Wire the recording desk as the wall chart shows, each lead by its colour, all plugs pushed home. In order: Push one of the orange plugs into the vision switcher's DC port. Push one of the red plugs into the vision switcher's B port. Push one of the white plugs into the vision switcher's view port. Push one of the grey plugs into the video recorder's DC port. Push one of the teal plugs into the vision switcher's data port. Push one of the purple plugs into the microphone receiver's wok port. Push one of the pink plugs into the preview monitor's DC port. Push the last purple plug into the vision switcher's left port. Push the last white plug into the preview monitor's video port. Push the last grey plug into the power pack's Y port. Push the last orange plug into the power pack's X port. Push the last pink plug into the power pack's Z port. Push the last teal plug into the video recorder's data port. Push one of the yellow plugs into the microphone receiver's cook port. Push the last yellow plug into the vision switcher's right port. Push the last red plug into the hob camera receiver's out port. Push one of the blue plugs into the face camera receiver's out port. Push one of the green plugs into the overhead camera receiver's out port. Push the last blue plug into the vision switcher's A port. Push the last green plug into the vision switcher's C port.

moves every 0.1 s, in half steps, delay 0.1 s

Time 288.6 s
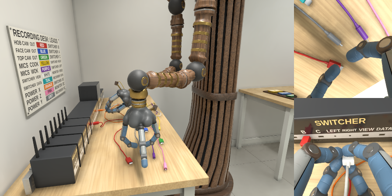C514 R436589520419553476524568569009t500487676i514496677m495516678r489500675e560528614 L490597415500600500599500513023t500522663i646500657m500478663r354500658e566527487

R559496428507488497500r501500499
R559498428507488497500t500501499m504493496
R559498428507488497500t500502499i492504496m504491495r503500498
R557496428507486497500t500503498i491504495m504490494r504500498
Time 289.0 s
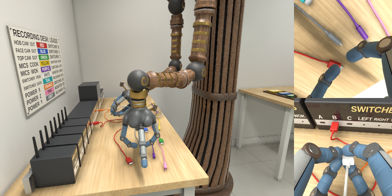C514 R450589502422556471518563575010t500487677i514496678m495516678r488500675e557528609 L490597415500600500599500513023t500522663i646500657m500478663r354500658e566527487

R557496428507486497500i490503494r505500497
R559498428507488497500t500500499i494503497m505494497r501500500
R557498428507488497500
R552504435507488497500
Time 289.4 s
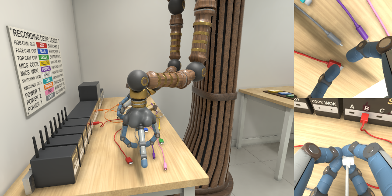C514 R461588487426559468512559580009t500487676i514496677m495516678r488500675e555528604 L490597415500600500599500513023t500522663i646500657m500478663r354500658e566527487

R544514446507490497500t500502500i493504497m504493496r502500499
R529526468t500503499i492504496m504491495r503500498
R512536490i491504495m504490495r504500498
R502540500t500503498i490504494m504490494r504500497
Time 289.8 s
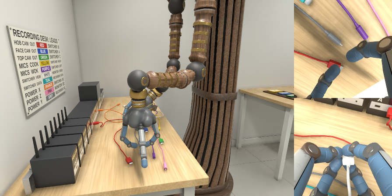C514 R470592475429561466508555583010t500487677i514496678m496516678r488500675e552527597 L490597415500600500599500513023t500522663i646500657m500478663r354500658e566527487

R501540504t500500499i494504496m504494496r501500499
R504532503
R502520502i494504497m504494497r500501500
R502508502t500494502i502503500m504501499r493500502
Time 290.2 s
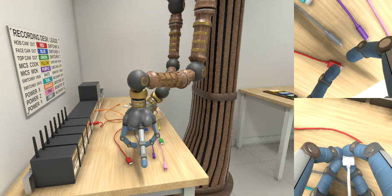C514 R471600475429561466508556583010t500487676i514497677m496516678r488500675e551526595 L490597415500600500599500513023t500522663i646500657m500478663r354500658e566527487

R502502502t500483503i517503502m504515501r479500504
Rt500478502i526503501m504525501r471500503
Rt500478501i526502501m502524501r476500502
Ri516501501m501514501r481501502
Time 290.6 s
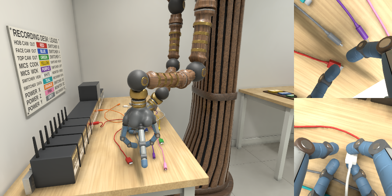C514 R470601475429561465508556583046t500468678i532499678m500533678r471499677e551526594 L490597415500600500599500513023t500522663i646500657m500478663r354500658e566527487

Rm500509501r484501502
Rm499508501r485502502
Rt500499500r485502502
Rm499508502r485503503
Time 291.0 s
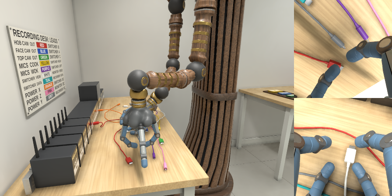C514 R470601475429562465508556583063t500458679i543500679m501540678r462498677e551526594 L490597415500600500599500513023t500522663i646500657m500478663r354500658e566527487

Rm498508502r485503503
Rr485503503
Rm498508502r485503503
R503506505
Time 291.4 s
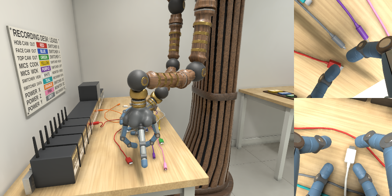C514 R470601475430562465508556583064t500457679i543500679m501541678r460499677e551526594 L490597415500600500599500513023t500522663i646500657m500478663r354500658e566527487

R503504507r485504503
R503504507m498508503r486504504
R503504507
R503504509m498507502r488505503
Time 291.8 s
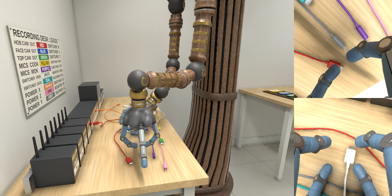C514 R470600475430562465508556582067t500457679i543500679m500543679r455499679e551526595 L490597415500600500599500513023t500522663i646500657m500478663r354500658e566527487

R503504509
R503504509r491505502
R503502509m498504501r492506501
R503502509r494506501
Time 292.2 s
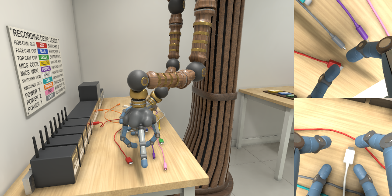C514 R470600476429562465508556582068t500457679i543500679m500545679r453499680e551526595 L490597415500600500599500513023t500522663i646500657m500479663r354500658e566527487

R501502508m499502501
R501500508r497506500
R501500508m500501500r498506500
R501500508m500499500r500505500
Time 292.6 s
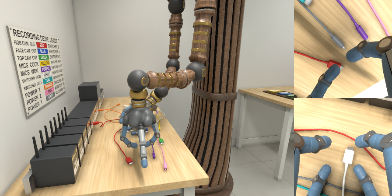C514 R470599476429562465508556582070t500457679i543500679m499547680r451500681e552526596 L490597415500600500599500513023t500522663i646500657m500478663r354500658e566527487

R501500508m501496499r501504500
Rr503504499
Rm501497499r503503499
Rr504502499
